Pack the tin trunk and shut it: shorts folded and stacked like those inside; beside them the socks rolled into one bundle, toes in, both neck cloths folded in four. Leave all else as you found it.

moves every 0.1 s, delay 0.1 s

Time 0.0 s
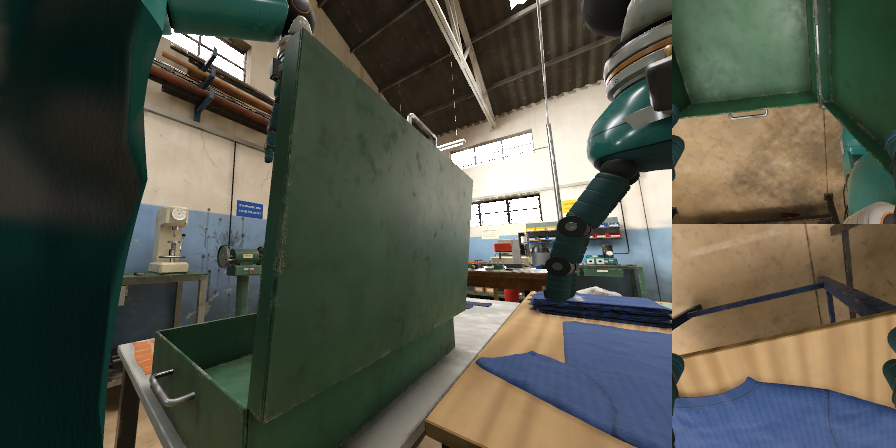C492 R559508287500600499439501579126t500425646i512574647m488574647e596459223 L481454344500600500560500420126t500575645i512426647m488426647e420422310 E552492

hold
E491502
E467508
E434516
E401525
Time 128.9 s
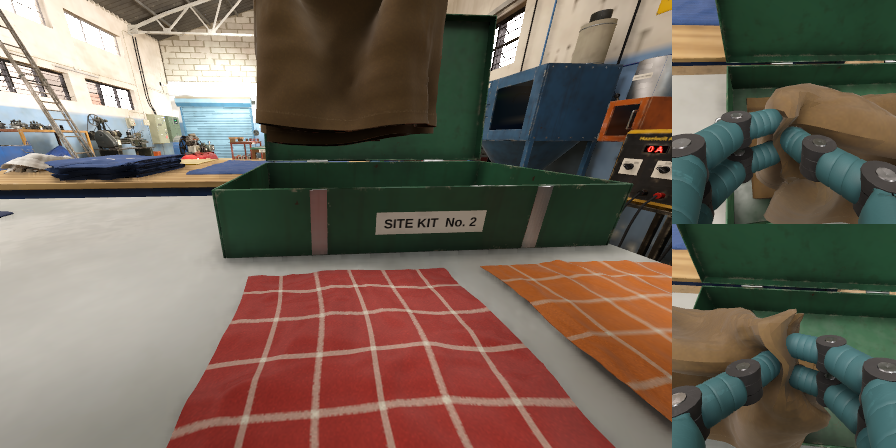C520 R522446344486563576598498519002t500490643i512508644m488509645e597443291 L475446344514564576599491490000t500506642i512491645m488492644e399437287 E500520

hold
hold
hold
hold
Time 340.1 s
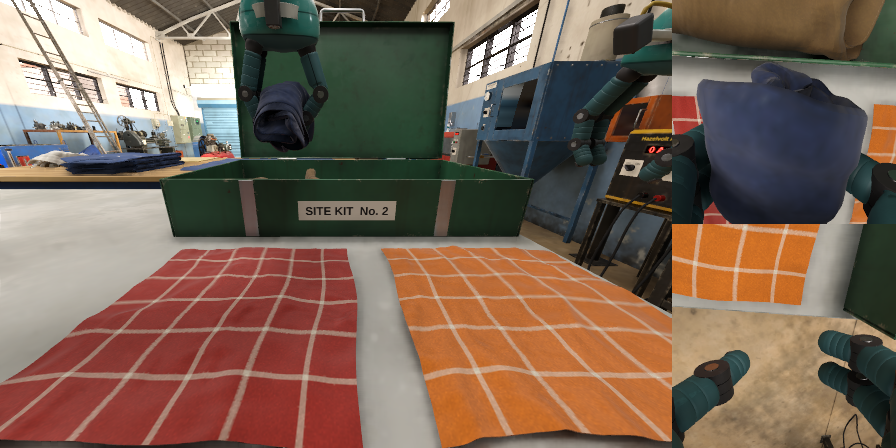C520 R583508321500598517482483597044t500469646i512530646m488530647e631451253 L483498336500599514600500500017t500517646i512483647m488483647e415455300 E500520

B503491500
B503491501
B503491501
B503491501
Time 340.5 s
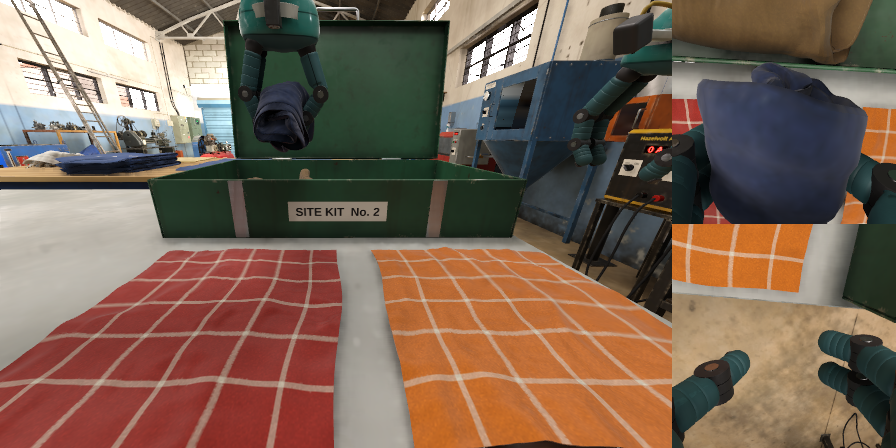C520 R583508321500598517482483597044t500469646i512530646m488530647e631451253 L483498336500599514600500500017t500517646i512483647m488483647e415455300 E500520

B503491500
B503492500
B502494500
B501496501
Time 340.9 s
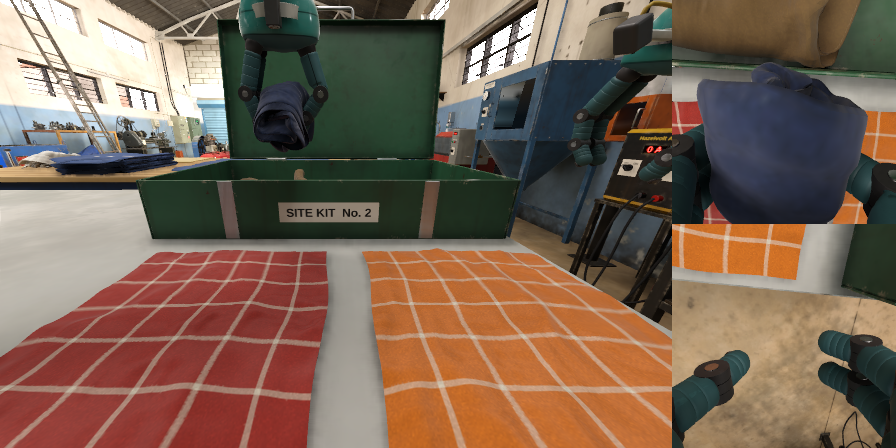C520 R583508321500598517482483597044t500469646i512530646m488530647e631451253 L483498336500599514600500500017t500517646i512483647m488483647e415455300 E500520

B501497501
hold
B501499500
B501496500
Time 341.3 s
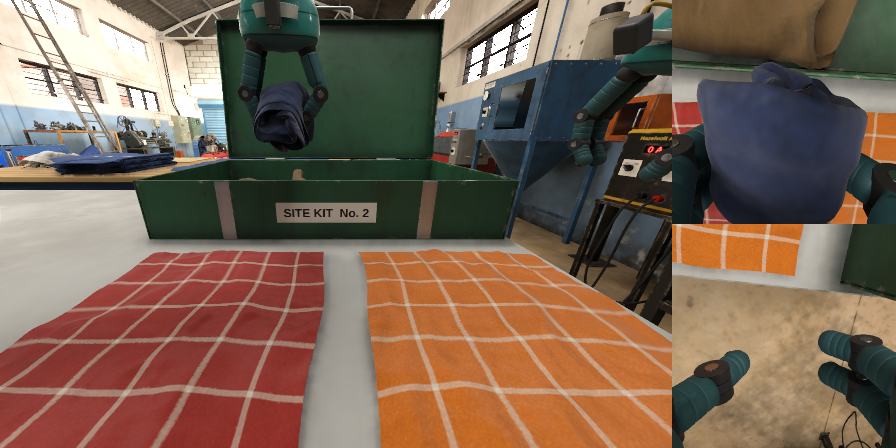C520 R583508321500598517482483597044t500469646i512530646m488530647e631451253 L483498336500599514600500500017t500517646i512483647m488483647e415455300 E500520

B502492500
B503489500
B505486501
B505486501
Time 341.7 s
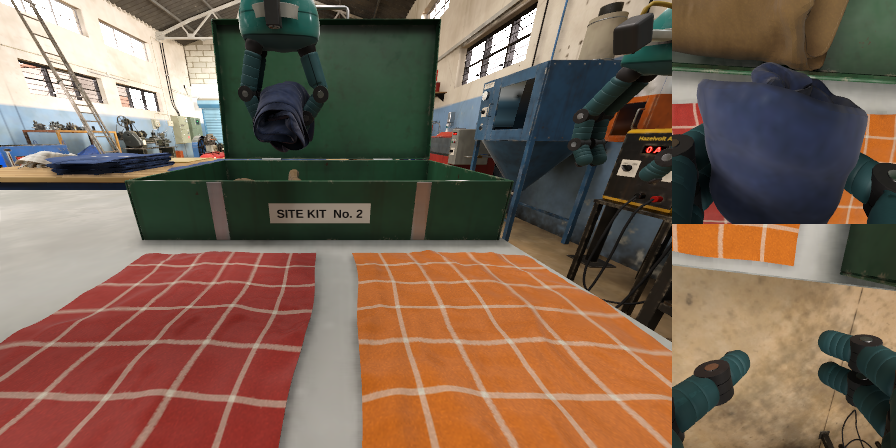C520 R583508321500598517482483597044t500469646i512530646m488530647e631451253 L483498336500599514600500500017t500517646i512483647m488483647e415455300 E500520

B504487501
B503489501
B503492501
hold
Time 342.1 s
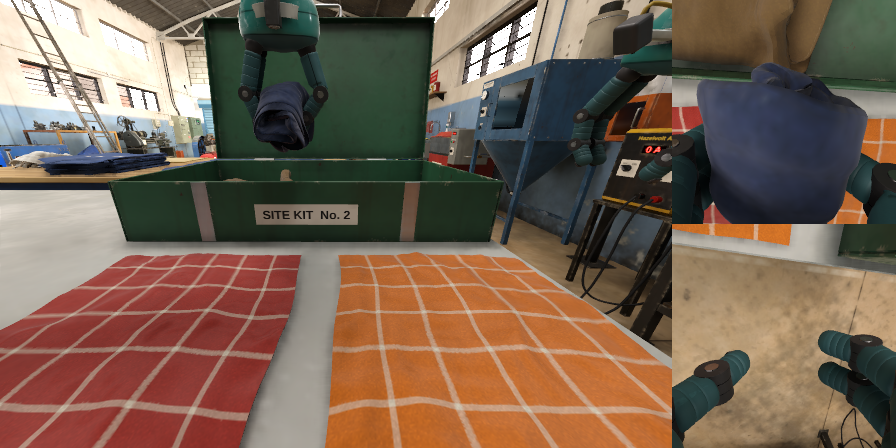C520 R583508321500598517482483597044t500469646i512530646m488530647e631451253 L483498336500599514600500500017t500517646i512483647m488483647e415455300 E500520

hold
hold
hold
hold
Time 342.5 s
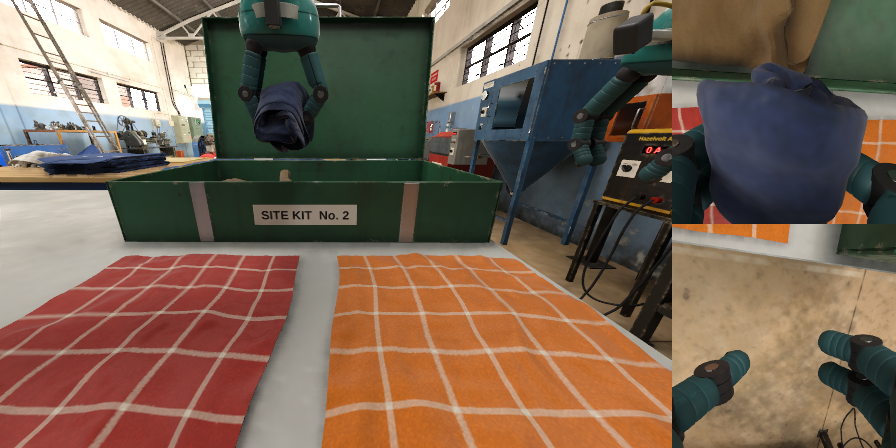C520 R583508321500598517482483597044t500469646i512530646m488530647e632451253 L483498336500599514600500500017t500517646i512483647m488483647e416455300 E500520

hold
hold
hold
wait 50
L504500505
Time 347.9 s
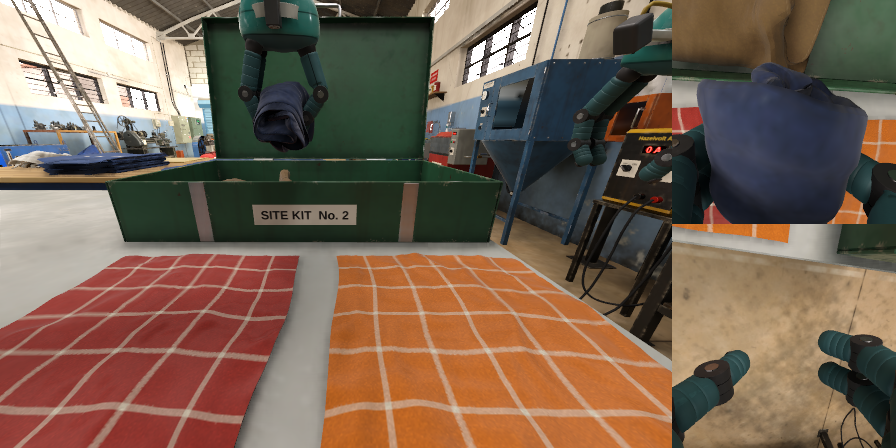C520 R583508321500598517482483597044t500469646i512530646m488530647e631451253 L483498336500599514600500500017t500517646i512483647m488483647e415455300 E500520

L510501510
L516501515
L519501520501500500500
L521501522
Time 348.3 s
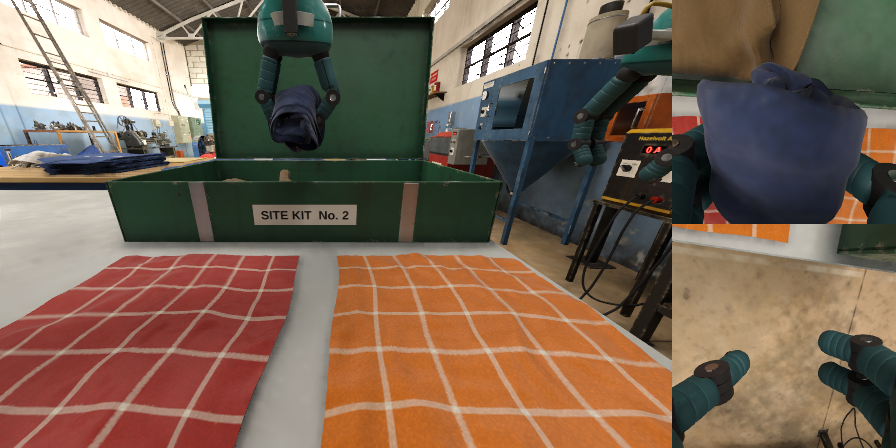C520 R583508321500598517482483597044t500469646i512530646m488530647e631451253 L488498341500599514600500500017t500517646i512483647m488483647e420455301 E500520

L521501521
L521501521501500500500
L521502522
L521502522
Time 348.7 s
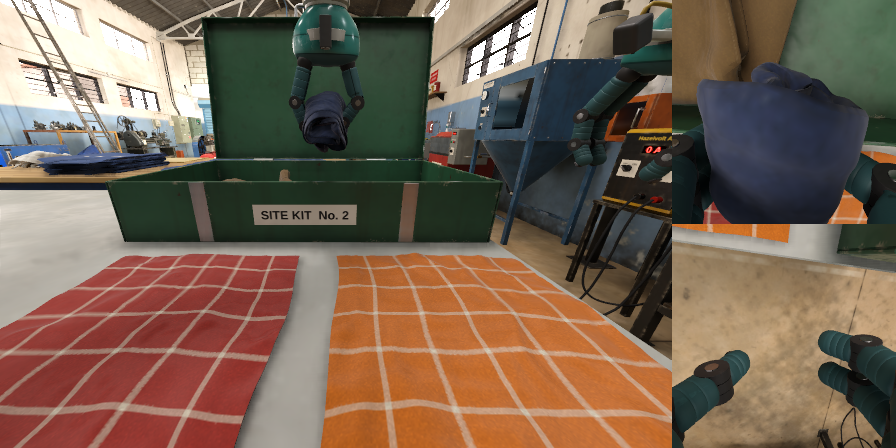C520 R583508321500598517482483597044t500469646i512530646m488530647e631451253 L498499350500599514600500500017t500517646i512483647m488483647e433455304 E500520

L520503521501500500500
L519507518
L516513515
L513518512
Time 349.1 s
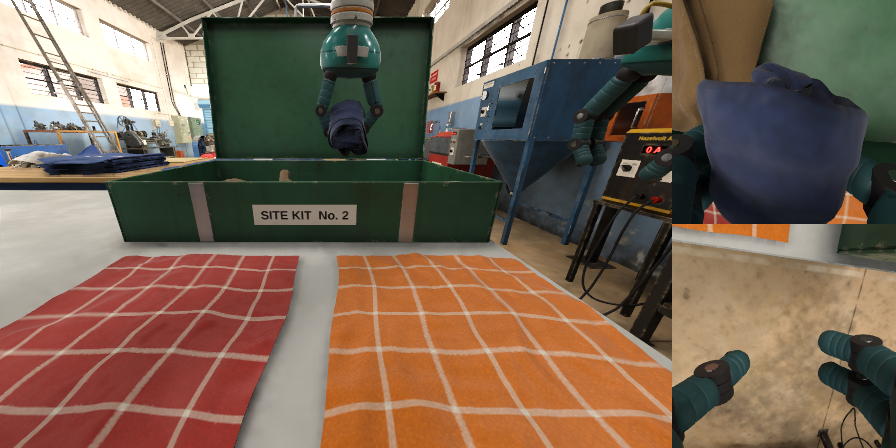C520 R583508321500598517482483597044t500469646i512530646m488530647e631451253 L506502359500599515600500500017t500517646i512483647m488483647e447455304 E500520

L511522509
L509521506
L506515504501500500500
L503508502
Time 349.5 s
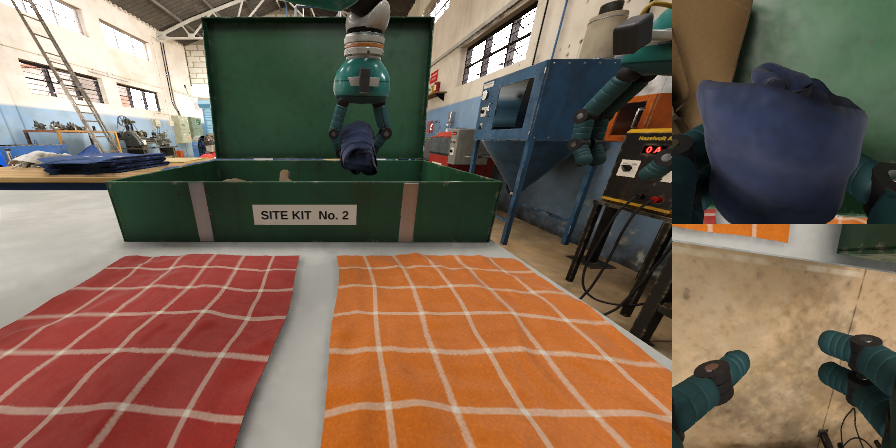C520 R583508321500598517482483597044t500469646i512530646m488530647e631451253 L511510362500599515600500500017t500517646i512483647m488483647e455459303 E500520

hold
hold
hold
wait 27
L500505500
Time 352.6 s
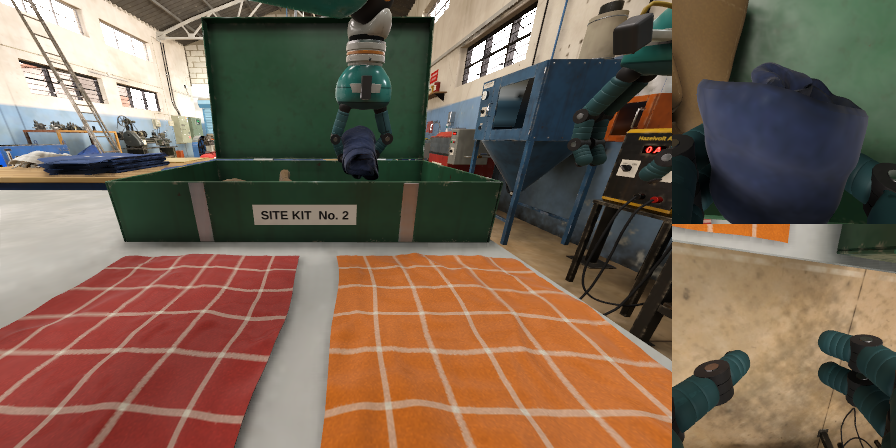C520 R583508321500598517482483597044t500469646i512530646m488530647e631451253 L511511363500599516600500500017t500517646i512483647m488483647e456460303 E500520

L499511500
L499518499
L498522499
L498524499
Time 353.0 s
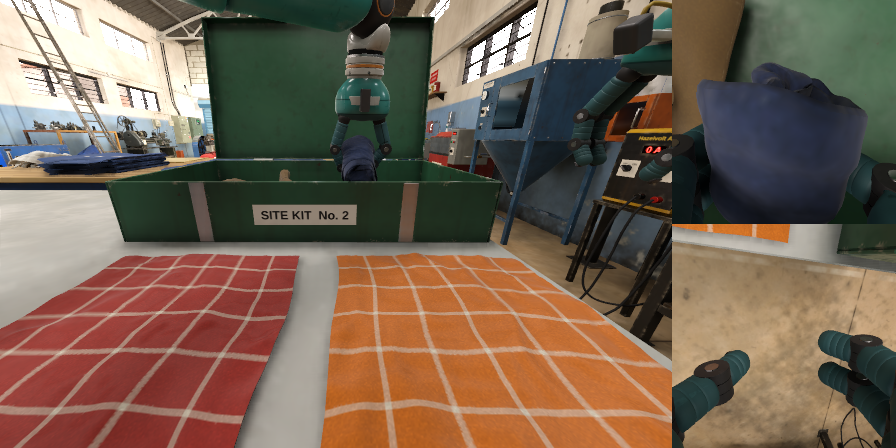C520 R583508321500598517482483597044t500469646i512530646m488530647e631451253 L511517362500599516600500500017t500517646i512483647m488483647e455462303 E500520

L499525499
L499525498
L499525498
L498524499
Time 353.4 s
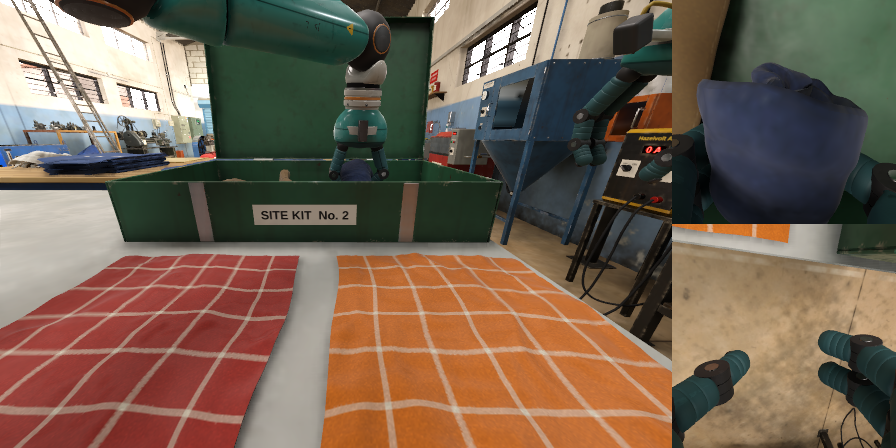C520 R583508321500598517482483597044t500469646i512530646m488530647e631451253 L510528362500599516600500500017t500517646i512483647m488483647e454468304 E500520

L499523499
L500519499
L500514499
L499507500
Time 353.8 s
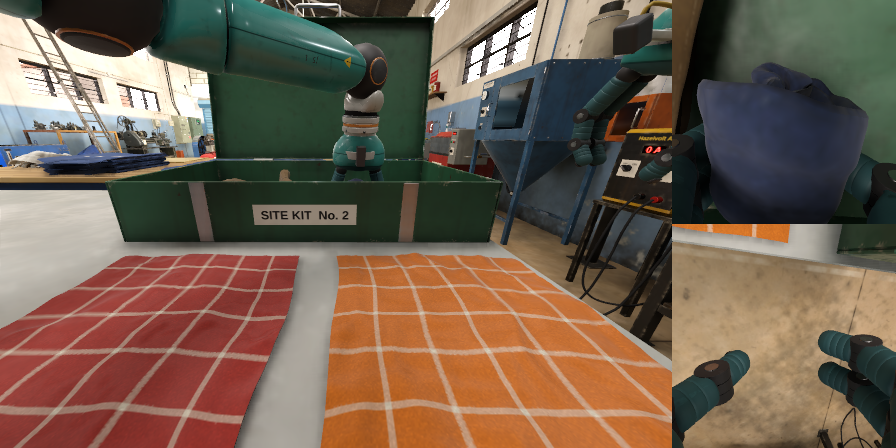C520 R583508321500598517482483597044t500469646i512530646m488530647e631451253 L510537361500599515600500500017t500517646i512483647m488483647e453473303 E500520

hold
L500500500
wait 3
Lt500501500m500500499
Lt500503500i500498500m500498500
L501500500t500504500i500497500m500497500
Li500497500
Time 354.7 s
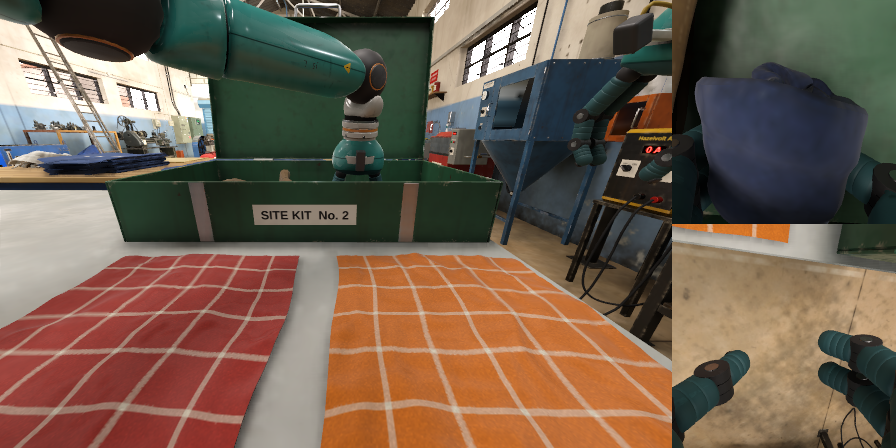C520 R583508321500598517482483597044t500469646i512530646m488530647e631451253 L510538361500599516600500500018t500518646i512483647m488483646e453474303 E500520

Lt500502500m500498500
Lt500502500i500498500m500498500
Lt500503500i500497500m500497500
L501501500t500502500i500498500
L502501500t500504500i500496500m500496500
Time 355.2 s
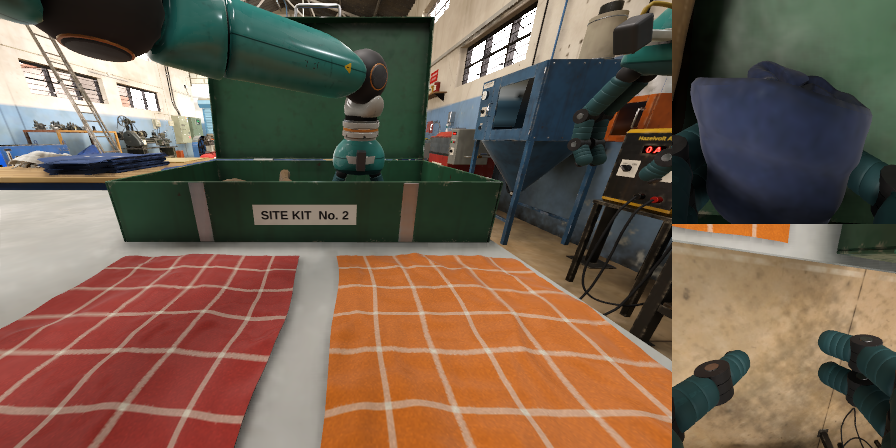C520 R583508321500598517482483597044t500469646i512530646m488530647e631451253 L510538361500599516600500500026t500522646i512479647m488479646e453474303 E500520

Lt500502500i500498500m500498500
L501500500t500505500i500495500m500495500
L502500500t500502500i500498500m500498500
Lt500506500i500494500m500494500
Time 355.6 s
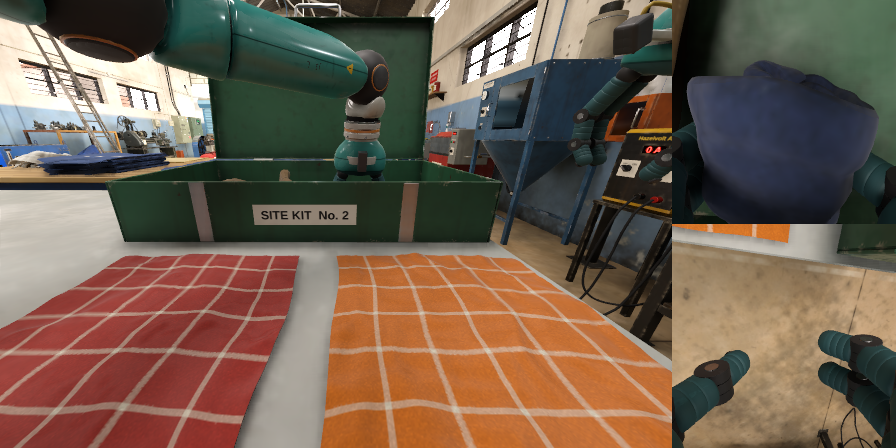C520 R583508321500598517482483597044t500469646i512530646m488530647e631451253 L511538361500599515600500500034t500526646i512475647m488475647e454474303 E500520

L502500500t500502500i500498500m500498500
Lt500506500i500494500m500494500
L502501500t500502500i500498500m500498500
Lt500506500i500493500m500493500
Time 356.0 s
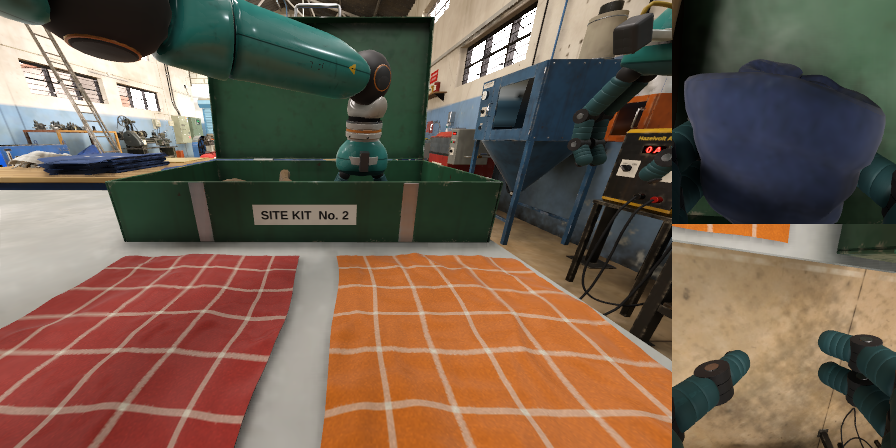C520 R583508321500598517482483597044t500469646i512530646m488530647e631451253 L511538361500599515600500500043t500531646i512471647m488471647e455474303 E500520

L501500500
L501500500m500495500
Lm500496500
Lm500499500
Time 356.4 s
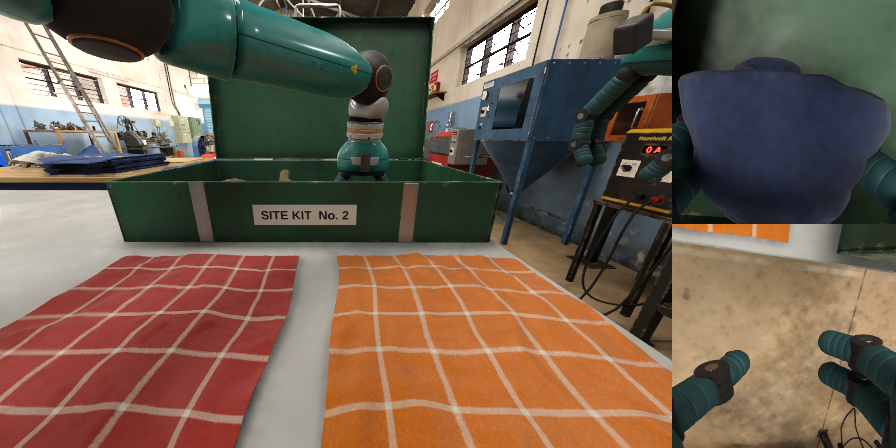C520 R583508321500598517482483597044t500469646i512530646m488530647e631451253 L512538361500599515600500500054t500536646i512465647m488465647e456474303 E500520

Lt500503500i500498500m500498500
Lm500498500
Li500498500
L501500500
Lt500502500i500497500m500498500
Lt500503500i500497500m500497500
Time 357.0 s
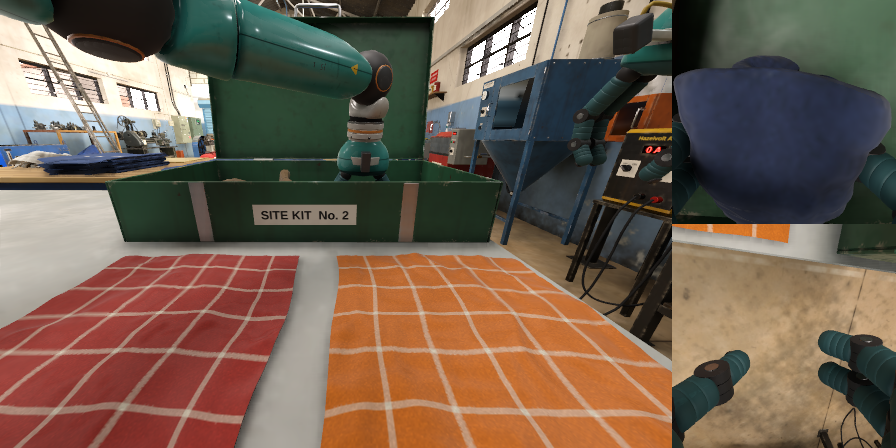C520 R583508321500598517482483597044t500469646i512530646m488530647e631451253 L512538361500599515600500500060t500539646i512462647m488462646e456474303 E500520

hold
hold
Lt500502500i500498500m500498500
L501499500t500503500i500497500m500497500
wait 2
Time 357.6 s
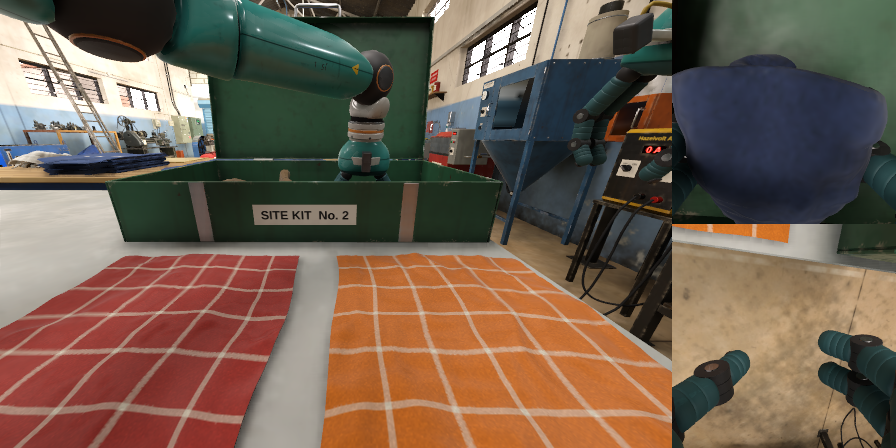C520 R583508321500598517482483597044t500469646i512530646m488530647e631451253 L512538361500599515600500500067t500543646i512459647m488458646e456474303 E500520

Lt500503500i500497500m500498500
Lt500503500i500496500m500497500
L501500501
hold
Lt500503500i500498500m500497500
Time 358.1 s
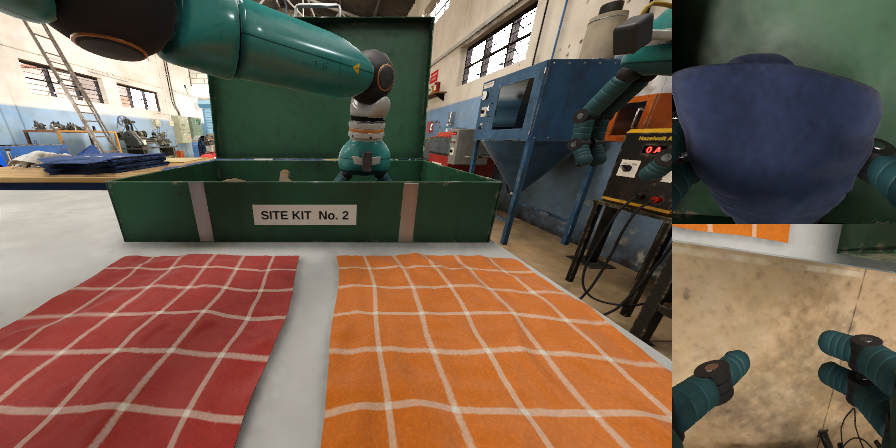C520 R583508321500598517482483597044t500469646i512530646m488530647e631451253 L513538361500599515600500500075t500546646i512454647m488455647e457474303 E500520

Lt500503500i500497500m500497500
hold
hold
L501500500t500502500i500498500m500498500
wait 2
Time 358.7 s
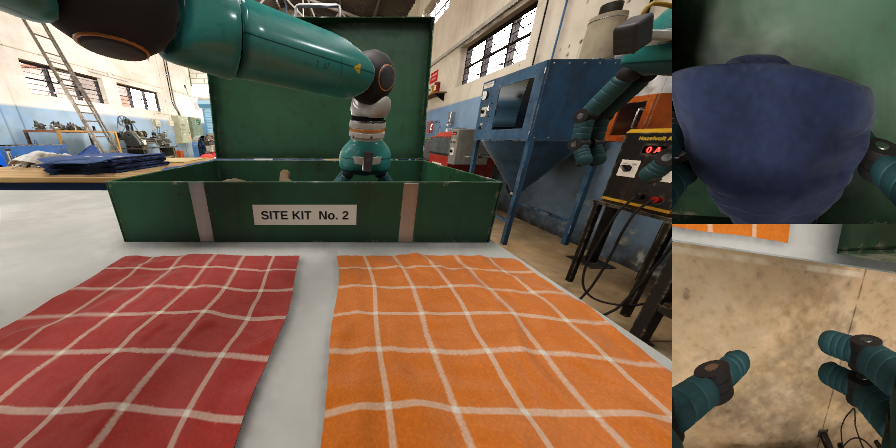C520 R583508321500598517482483597044t500469646i512530646m488530647e631451253 L513538361500599515600500500081t500550646i512451647m488452647e457474303 E500520

L500499499
hold
L500500500
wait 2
Lt500502500i500499500m500498500
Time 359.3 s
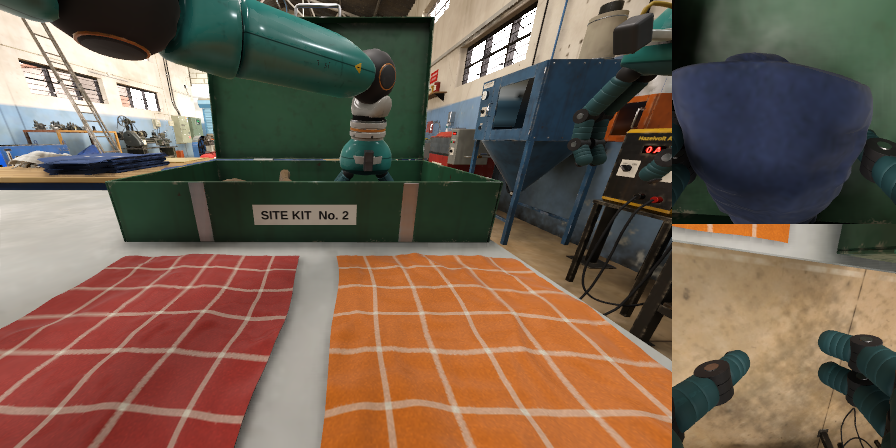C520 R583508321500598517482483597044t500469646i512530646m488530647e631451253 L513538361500599516600500500083t500551646i512450647m488451647e457474303 E500520

L500499500
Lt500504500i500496500m500496500
L499498500
Lt500504500i500495500m500495500
L499498500
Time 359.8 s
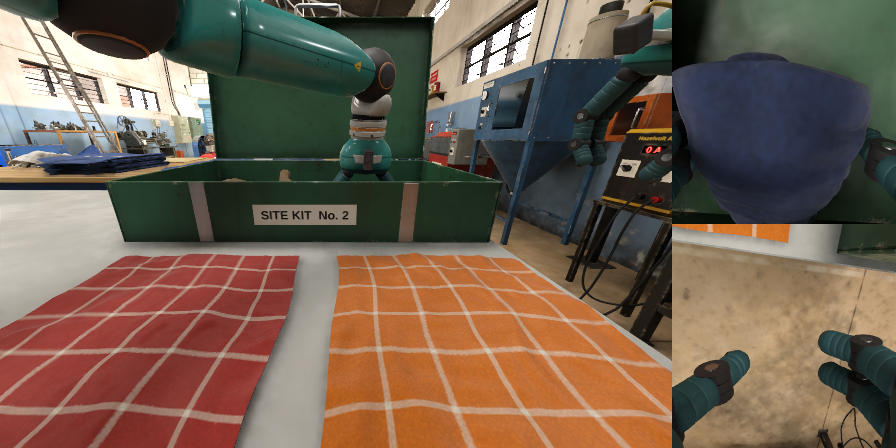C520 R583508321500598517482483597044t500469646i512530646m488530647e631451253 L513537361500599516600500500091t500555646i512447647m488447647e457474303 E500520

L499495500t500505500i500495500m500495500
L499488500
L499481500t500504500i500496500m500497500
L499476500m500498500
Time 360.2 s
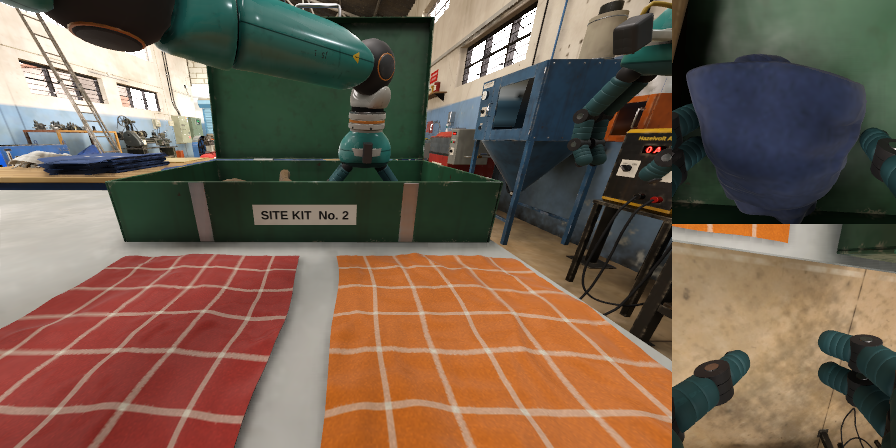C520 R583508321500598517482483597044t500469646i512530646m488530647e631451253 L512534361500599516600500500100t500559646i512442647m488442647e456472303 E500520

L500473500t500500499i500500499m500499500
L500473499
L500473500t500498500i500499500
L500473500t500494501i500502501m500504501
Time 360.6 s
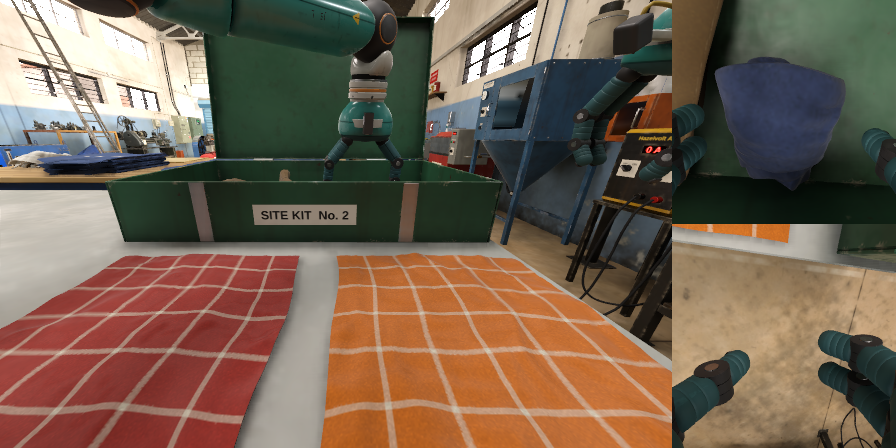C520 R583508321500598517482483597044t500469646i512530646m488530647e631451253 L512522361500599516600500500101t500560645i512442647m488441647e455466303 E500520

L501473500t500498500i500502500m500501500
L500474499t500493501i500507501m500505501
L500476500t500502500i500499500m500499500
L500481500t500495500i500503500m500504500
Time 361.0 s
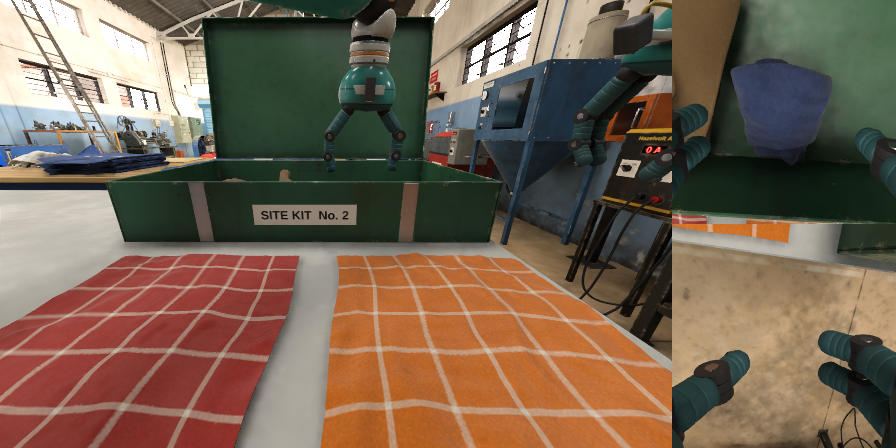C520 R583508321500598517482483597044t500469646i512530646m488530647e631451253 L512511361500599516600500500093t500555646i512445647m488444647e456460303 E500520

L501487500t500503499i500499499m500500499
Lt500497500i500503500m500502500
L500499500t500503500i500499500m500499500
Lt500502500i500499500m500499500
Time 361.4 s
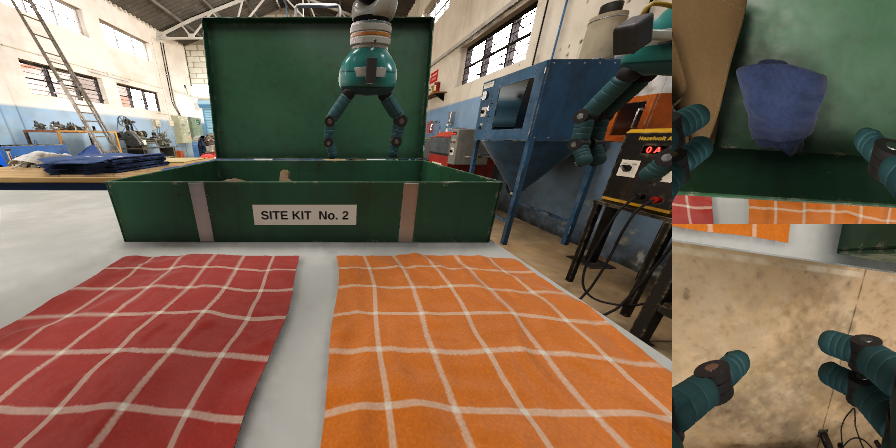C520 R583508321500598517482483597044t500469646i512530646m488530647e631451253 L512506361500599516600500500093t500555646i512445647m488445647e457457303 E500520

hold
B496501500
B485503500
B470506499
B458509499
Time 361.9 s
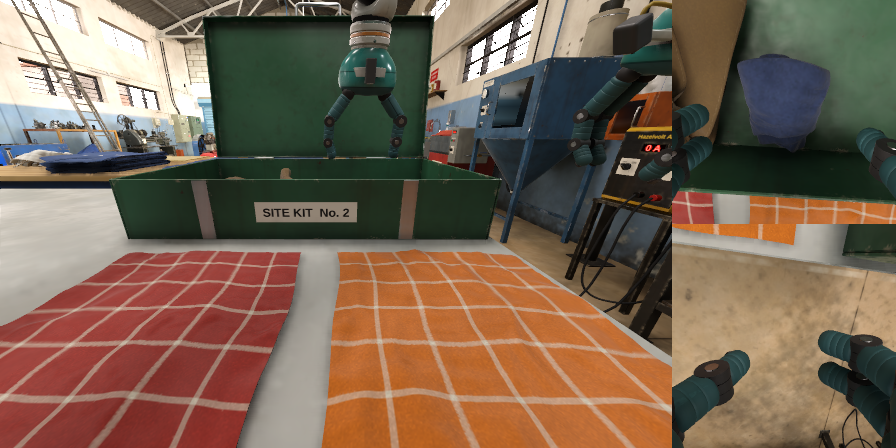C521 R583508321500599517482483597044t500469646i512530646m488530647e632451254 L512507361500599515600500500095t500557646i512444647m488444647e457457303 E500520

B454510499
B460509499
B474505500
hold
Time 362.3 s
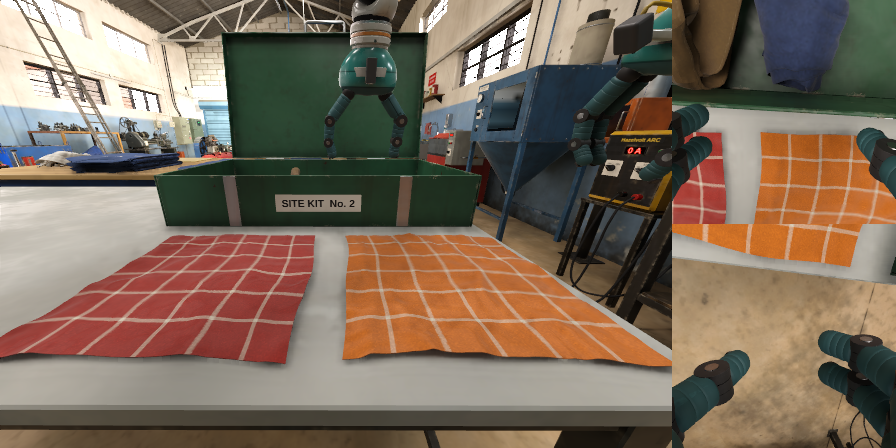C520 R583507321500598518482482597044t500469646i512530646m488530647e632451256 L512506361500599516600500500095t500557646i512444647m488444647e457457305 E500520

hold
hold
hold
hold
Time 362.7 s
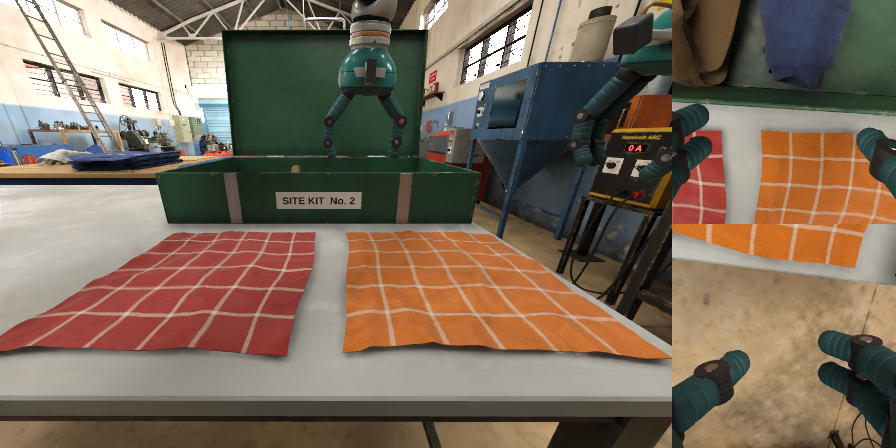C520 R583508321500599517482483597044t500469646i512530646m488530647e631451253 L512507361500599515600500500095t500557646i512444647m488444647e457457302 E500520

hold
hold
hold
hold
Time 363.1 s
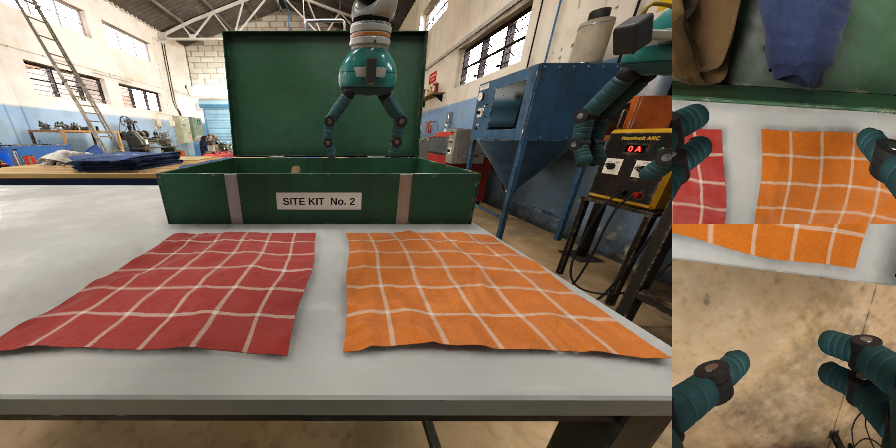C520 R583508321500599517482483597044t500469646i512530646m488530647e631451253 L512506361500599516600500500095t500557646i512444647m488444647e457457302 E500520

R498500497 L500500495500503500500t500499500i500501500
R495502495499501500500t500501500i500499500m500499500 L499501489499507501500t500495500i500502500m500502500
R492503492498502500500 L497502483498512502500t500486500i500509500m500509500
R490503489497503500500 L497503478498515502500t500496500i500504500m500504500
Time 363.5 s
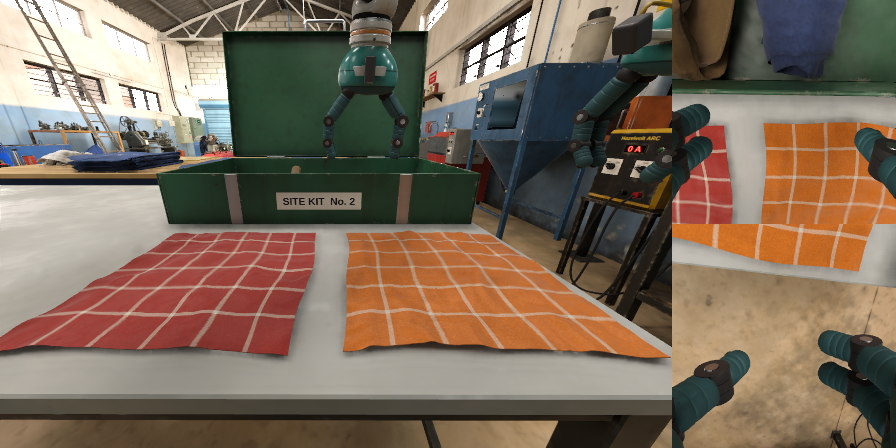C520 R582508320500599516483484597044t500469646i512530646m488530647e631451253 L512507358500599515600501493091t500554646i512446647m488445647e454457303 E500520

R489503488497503500500m500499500 L497503476498516502500i500504500m500504500
R489503488497503501500t500501500 L498502476498517502500t500502500i500503500m500502500
R489504488498502501500t500504499i500497499m500497499 L498502476498517502500t500489500i500511500m500511500
R490505488498502500500t500502500i500498500m500498500 L498502476498516502500t500497500i500504500m500504500
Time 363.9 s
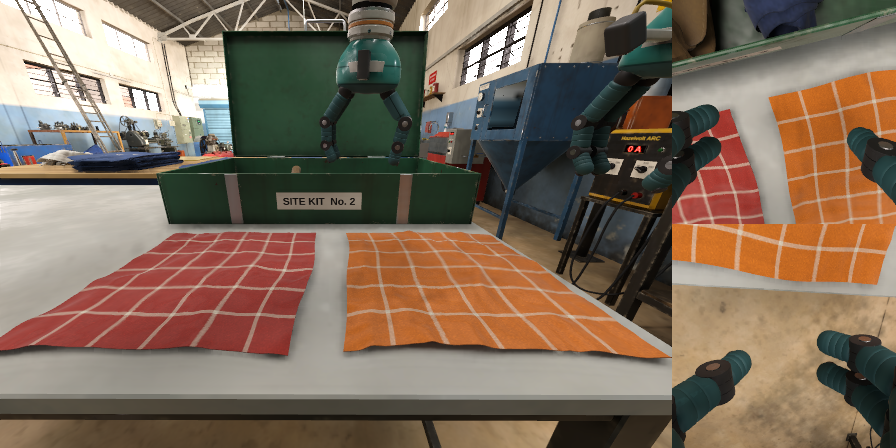C520 R578509314500599512488488598042t500470646i512529646m488529647e631452255 L511507348500599513595504468081t500550646i512452647m488451647e446458304 E500520

R490506488497502500500t500503500i500498500m500497500 L498502476497516502500t500498500i500503500m500503500
R490506488498502500500t500499500i500501500m500501500 L498502476497517502500t500501500i500502500m500503500
R491506488498502500500t500499500i500499500m500499500 L497503476498517502500
R492506488t500501500i500500501 L498504475498517502500t500498500i500505500m500504500
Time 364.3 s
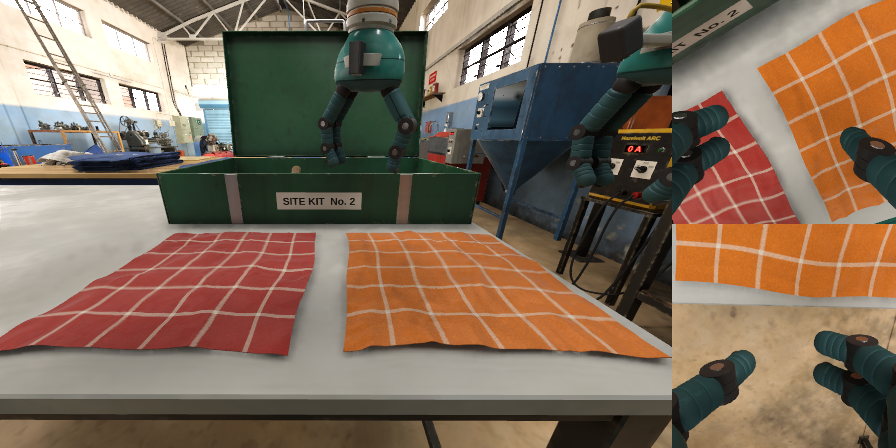C520 R573512309500600510490490599038t500472645i512527646m488527647e631452256 L510508337500599510584505446071t500546646i512457647m488457647e441459304 E500520

R492507488498501501500t500501500i500499500 L498505475498516502500t500496500m500504500
R492507487498501501500t500500501i500501500 L498506474498516501500i500505500m500505500
R492507487498502500500t500503499i500497499m500497499 L498508474498516501500t500496500
R492507488498502500500t500501500i500498500m500499500 L497508474498517501500t500495500i500505500m500505500
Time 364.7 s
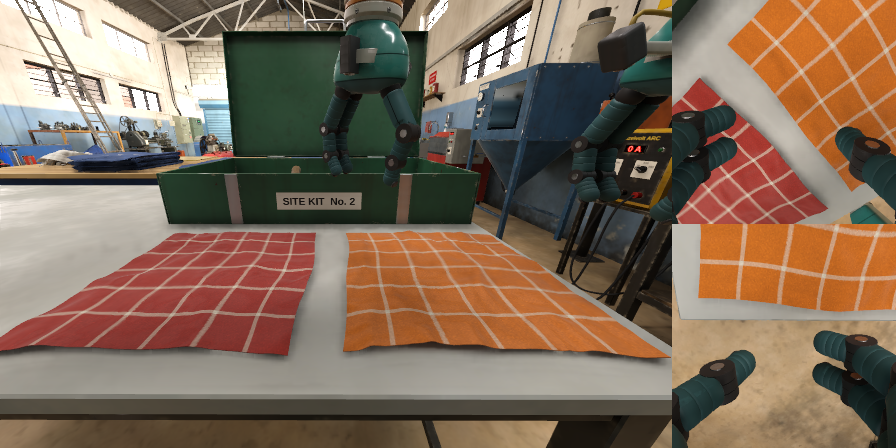C520 R570515303500600507492493599037t500473646i512527646m488526646e631453256 L509511326500600508568506427063t500542646i512462647m488462647e437460304 E500520

R492507488t500504499i500497500m500498500 L497509474498517501500
R492508488498501500500t500500501 L498509474498517501500t500495500i500505500m500506500
R493508488498501500500t500503500i500498500m500498500 L498508474498516501500t500495500i500504500
R493509489498502500500t500499500i500501500m500501500 L498508474498516501500t500494500i500506500m500506500
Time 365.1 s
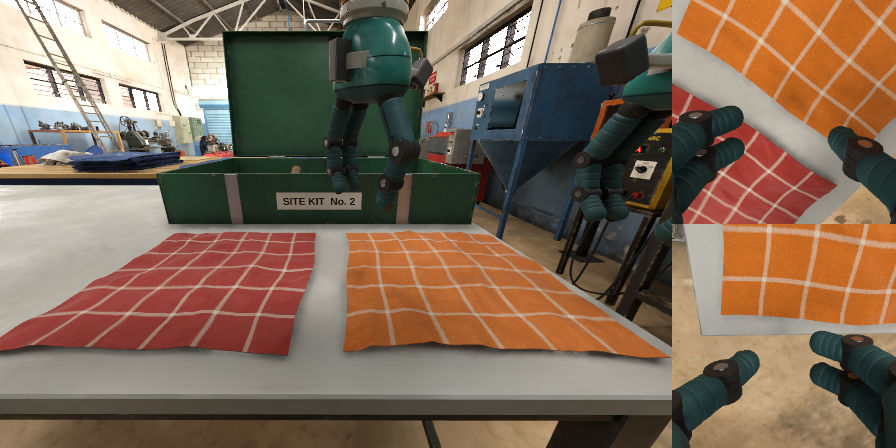C520 R566518298500600504495496600032t500475645i512524646m488524646e630454257 L508514314501600506547505412053t500537646i512467647m488467647e433462304 E500520

R494510490i500500501m500500501 L498509474498517501500t500494499
R495511490499501500500t500499500 L498509474498517502500t500495499i500504499m500504499
R495511490499501500500i500499500m500499500 L497510474498516502500t500486496i500511497m500512497
R495512491500502500500 L498512474498516501500t500495500i500505500m500504500
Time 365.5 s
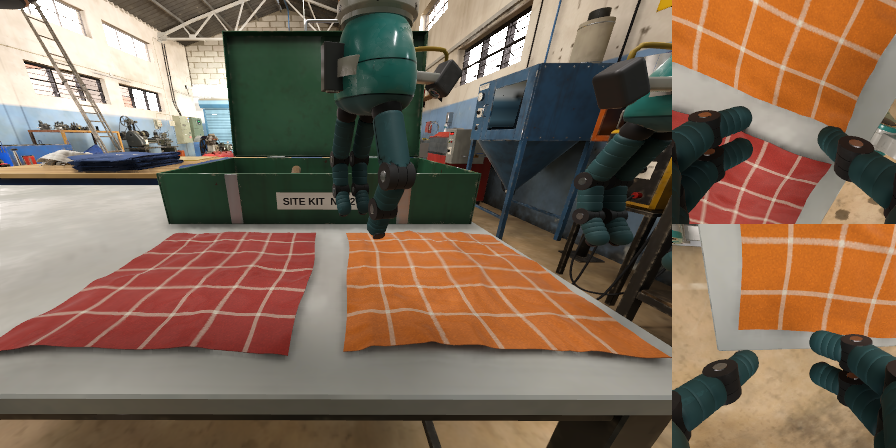C520 R564522293500600503497497600033t500475645i512524647m488524647e630456258 L507518303500600504524504403040t500530645i512472647m488473647e432465304 E500520

R496513492500502500500 L498517476499514500500t500499500i500500501m500500501
R498514493i500499500m500499500 L498522479499512500500t500497500i500502500m500503500
R499512494500501500500t500501500 L499522484499509501500t500499501i500501500m500501500
R499508496 L500519489500506500500t500497500i500504499m500504499
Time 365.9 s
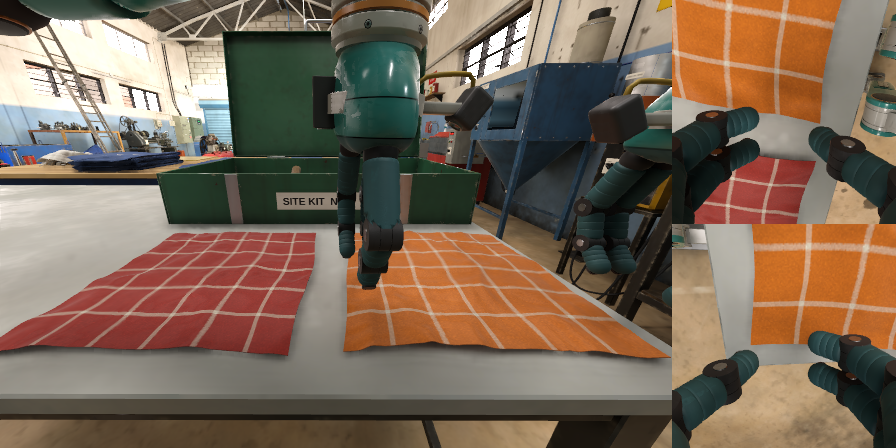C520 R562528290500600502499498600031t500475645i512523647m488523647e630459259 L506526293500600502504502400029t500523644i512477646m488478646e432469304 E500520

R499504498 L500510494t500501501i500500501m500499500
L500503498
hold
L500500500i500499500
L500501500
R499503500 L500504499
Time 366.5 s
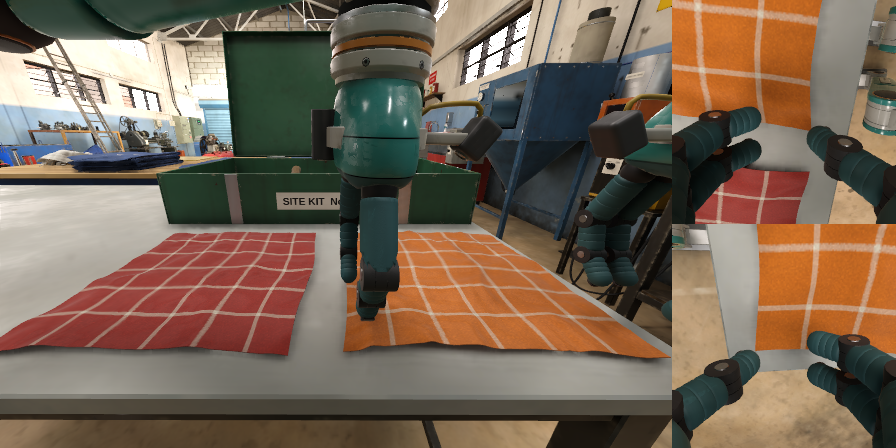C520 R562530289500600503499497600030t500476645i512523647m488523647e630460259 L506530290500600503500503400029t500524645i512477647m488478646e432472304 E500520

R498508499 L501507499
R496513499 L501512498
R495516498e497508507 L501515498
R496514498e497505506 L500513498
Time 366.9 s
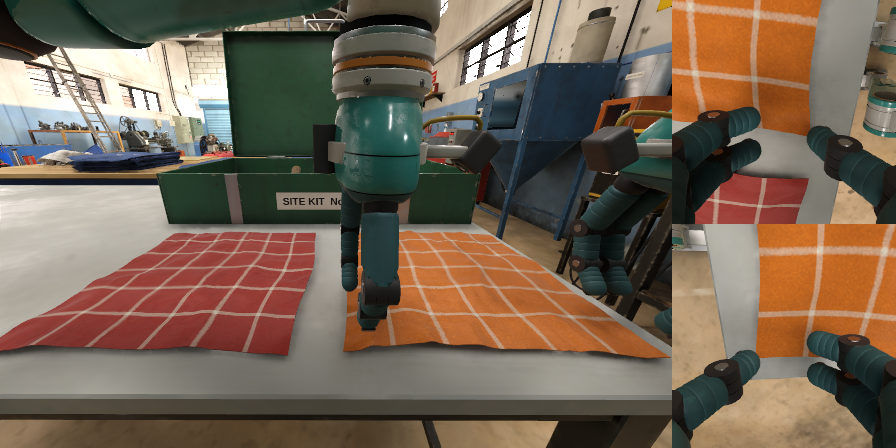C520 R561533289500600502499498600030t500476645i512523647m488523647e630462261 L506533290500600503500503400029t500524645i512477647m488478646e433474304 E500520

R497510499 L500509498
L500505499
hold
R500500500 L500500500
